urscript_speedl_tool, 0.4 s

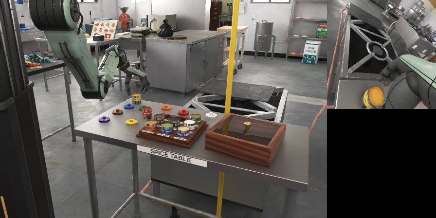R -154 487 1550, 0 100 0, 88 0 48, 64, tips 19 14 148, 31 97 150, 9 97 150, -13 48 80. Base. Camera 558, 0 36 93, 100 0 0

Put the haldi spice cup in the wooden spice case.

speedl(in_tool([0.000, 0.000, 0.054, 0.00, 0.00, 0.00]), a=5)
rq_move(192)
set_thumb([0.000, 0.029, 0.000])
set_index([0.000, -0.027, 0.000])
set_middle([0.000, -0.027, 0.000])
set_ring([0.000, 0.000, 0.000])
set_base([0.000, 0.000, 0.000])
